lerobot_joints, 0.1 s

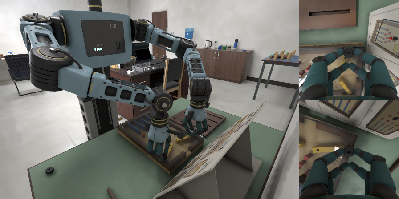R joints 71 13 -101 70 77 -70 132, 491 -35 845, 0 0 -100, 34 -94 1, 21, tips 18 -18 131, 19 19 131, -19 7 127, -19 -8 128. L joints 67 33 -94 78 74 -71 -135, 507 171 842, 0 0 -100, 100 -6 0, 20, tips 19 18 130, 19 -19 131, -19 -7 128, -19 6 127. Torso joints 781. Base. Camera 783 -337 1256, -68 61 -41, 67 74 -2
{"right_j1.pos": 71.4, "right_j2.pos": 12.8, "right_j3.pos": -101.3, "right_j4.pos": 70.1, "right_j5.pos": 76.8, "right_j6.pos": -69.7, "right_j7.pos": 131.6, "right_grip.pos": 19, "right_thumb_x.pos": 18.5, "right_thumb_y.pos": -18.2, "right_thumb_z.pos": 131.0, "right_index_x.pos": 18.6, "right_index_y.pos": 18.8, "right_index_z.pos": 131.0, "right_middle_x.pos": -18.6, "right_middle_y.pos": 6.8, "right_middle_z.pos": 127.5, "right_ring_x.pos": -18.6, "right_ring_y.pos": -7.7, "right_ring_z.pos": 127.6, "left_j1.pos": 67.1, "left_j2.pos": 33.2, "left_j3.pos": -93.7, "left_j4.pos": 77.9, "left_j5.pos": 73.9, "left_j6.pos": -70.6, "left_j7.pos": -135.2, "left_grip.pos": 18, "left_thumb_x.pos": 19.2, "left_thumb_y.pos": 17.7, "left_thumb_z.pos": 130.5, "left_index_x.pos": 18.6, "left_index_y.pos": -18.8, "left_index_z.pos": 130.9, "left_middle_x.pos": -18.6, "left_middle_y.pos": -7.4, "left_middle_z.pos": 127.5, "left_ring_x.pos": -18.6, "left_ring_y.pos": 6.0, "left_ring_z.pos": 127.1, "t1.pos": 781.4, "forward.pos": 0.0, "left.pos": 0.0, "turn_left.pos": 0.0}

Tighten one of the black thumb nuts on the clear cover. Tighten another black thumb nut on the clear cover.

{"right_j1.pos": 69.9, "right_j2.pos": 11.3, "right_j3.pos": -99.4, "right_j4.pos": 68.9, "right_j5.pos": 74.8, "right_j6.pos": -70.8, "right_j7.pos": 163.3, "right_grip.pos": 5, "right_thumb_x.pos": 18.6, "right_thumb_y.pos": -10.8, "right_thumb_z.pos": 128.5, "right_index_x.pos": 18.6, "right_index_y.pos": 7.8, "right_index_z.pos": 127.4, "right_middle_x.pos": -18.6, "right_middle_y.pos": 6.7, "right_middle_z.pos": 128.4, "right_ring_x.pos": -18.6, "right_ring_y.pos": -7.2, "right_ring_z.pos": 128.1, "left_j1.pos": 68.3, "left_j2.pos": 34.7, "left_j3.pos": -96.1, "left_j4.pos": 80.8, "left_j5.pos": 74.4, "left_j6.pos": -69.5, "left_j7.pos": -164.6, "left_grip.pos": 5, "left_thumb_x.pos": 18.1, "left_thumb_y.pos": 10.2, "left_thumb_z.pos": 128.0, "left_index_x.pos": 19.6, "left_index_y.pos": -4.6, "left_index_z.pos": 125.8, "left_middle_x.pos": -18.6, "left_middle_y.pos": -5.9, "left_middle_z.pos": 126.5, "left_ring_x.pos": -18.6, "left_ring_y.pos": 5.0, "left_ring_z.pos": 126.6, "t1.pos": 782.0, "forward.pos": 0.0, "left.pos": 0.0, "turn_left.pos": 0.0}
